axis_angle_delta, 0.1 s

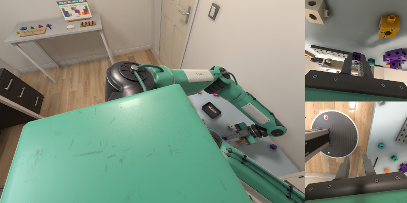R 245 89 932, 0 2 -100, 96 27 1, 32. L 536 87 818, -68 13 -72, -16 -99 -3, 19. Base. Head 72 57. Camera 78 67 1478, 17 51 -84, 95 -32 0

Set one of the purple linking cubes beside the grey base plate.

right position: 0.0 0.0 0.0
left position: 0.0 -0.1 -1.4; rotation: -0.54 0.41 -0.73 1.4; gripper: 0.0
base: 0.0 0.0 0.0
head: -0.1 0.0
